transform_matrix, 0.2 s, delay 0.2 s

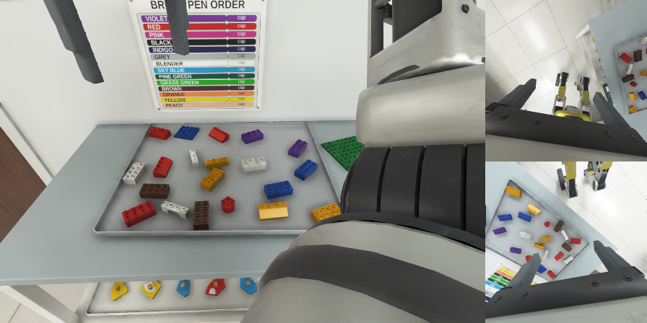R 343 -219 366, 0 0 -100, 1 100 0, 102. L 374 153 388, 0 0 -100, 0 -100 0, 110. Base. Head -53 41. Camera 91 -67 445, 46 -61 -65, -80 -60 0
right matrix: -1.000 0.012 0.001 0.343 0.012 1.000 -0.001 -0.219 -0.001 -0.001 -1.000 0.366; gripper: 0.102
left matrix: 1.000 0.001 0.001 0.374 0.001 -1.000 -0.001 0.153 0.001 0.001 -1.000 0.388; gripper: 0.110
base: 0.000 0.000 0.000
head: -0.928 0.709

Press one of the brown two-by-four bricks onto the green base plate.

right matrix: -0.973 0.232 0.001 0.352 0.232 0.973 0.000 -0.253 -0.001 0.001 -1.000 0.287; gripper: 0.030
head: -0.927 0.708
